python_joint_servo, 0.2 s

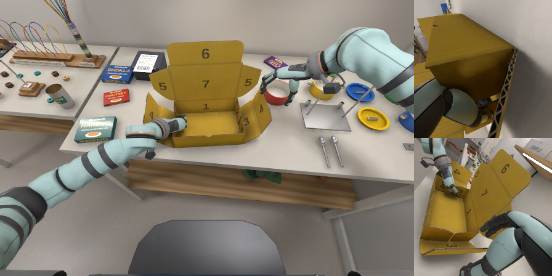R joints 53 66 -39 103 113 -71 7, 501 -199 170, -5 12 -99, 58 81 7, 63, tips 13 1 105, 18 77 105, 3 77 105. L joints 31 40 -46 110 23 -49 -12, 520 110 30, 78 19 -60, -22 97 1, 0, tips 11 -31 104, 20 -40 105, 3 -43 105. Torso joints 259. Base. Head 0 52. Camera 120 -1 552, 53 0 -85, 0 -100 0
right.servo_j([0.919, 1.150, -0.673, 1.800, 1.975, -1.233, 0.114])
right.gripper.move(0.063)
right.move_thumb(0.013, 0.001, 0.105)
right.move_index(0.018, 0.077, 0.105)
right.move_middle(0.003, 0.077, 0.105)
left.servo_j([0.538, 0.699, -0.798, 1.920, 0.403, -0.863, -0.207])
left.gripper.move(0.000)
left.move_thumb(0.011, -0.031, 0.104)
left.move_index(0.020, -0.040, 0.105)
left.move_middle(0.003, -0.043, 0.105)
torso.move(0.259)
base.move(0.000, 0.000, 0.000)
head.move(0.001, 0.906)

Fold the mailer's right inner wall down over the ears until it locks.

right.servo_j([0.767, 1.161, -0.539, 1.766, 2.095, -1.160, -0.195])
right.gripper.move(0.064)
right.move_index(0.018, 0.077, 0.106)
right.move_middle(0.003, 0.077, 0.106)
left.servo_j([0.496, 0.678, -0.794, 1.899, 0.293, -0.799, -0.222])
left.move_thumb(0.015, -0.051, 0.096)
left.move_index(0.016, -0.029, 0.099)
left.move_middle(0.004, -0.037, 0.102)
torso.move(0.258)
